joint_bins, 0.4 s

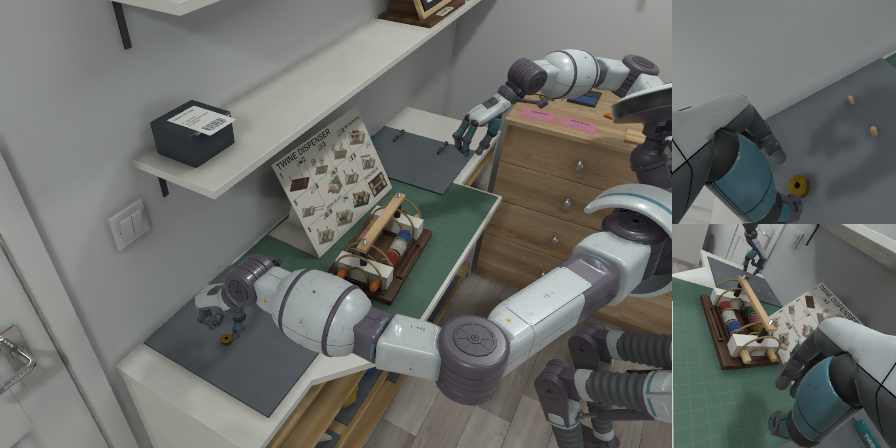R joints 131 50 -80 123 93 -53 11, 624 -2 214, 7 16 -98, 41 89 18, 28, tips 21 34 153, 30 82 155, 6 82 154. L joints 120 87 -85 72 84 -53 10, 689 863 63, 0 1 -100, -92 -39 0, 27, tips 21 -25 153, 22 -91 155, 8 -55 93. Torso joints 287. Base. Camera -92 1229 1034, 57 -53 -63, -69 -73 -1

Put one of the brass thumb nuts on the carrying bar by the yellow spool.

128 128 128 128 128 128 128 61 128 128 128 128 128 128 128 128 128 119 127 126 127 130 139 129 57 128 128 128 128 128 128 128 128 128 128 128 128 128
